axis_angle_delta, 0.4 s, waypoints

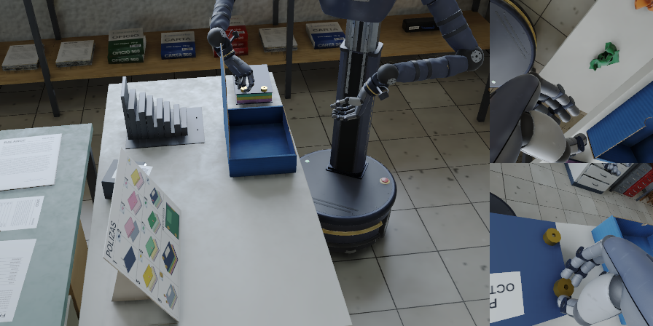R 314 -354 870, -1 0 -100, 14 99 -1, 18, tips 14 30 124, 24 64 125, 6 62 125, -10 40 62, -21 39 56. L 389 41 906, 33 -92 -21, 7 -20 98, 24, tips 15 -28 124, 21 -66 125, 4 -66 125, -12 -67 122, -28 -69 109. Base. Camera 2096 474 2046, -71 -33 -62, -41 91 -2

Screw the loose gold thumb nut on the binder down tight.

right position: 0.0 0.1 0.1; rotation: 0.00 -0.01 -1.00 46.9; gripper: 0.3; thumb: 0.4 1.4 -0.4; index: -0.1 -0.6 -0.2; middle: 0.0 -0.5 -0.2; ring: 0.0 0.0 -0.4; little: 0.0 0.1 -0.3
left position: 0.0 0.1 -0.1; rotation: -0.35 -0.48 -0.80 0.4; gripper: 2.4; thumb: 0.0 0.0 0.0; index: 0.0 0.0 0.0; middle: 0.0 0.0 0.0; ring: 0.0 0.0 0.0; little: 0.0 0.0 0.0
base: 0.0 0.0 0.0
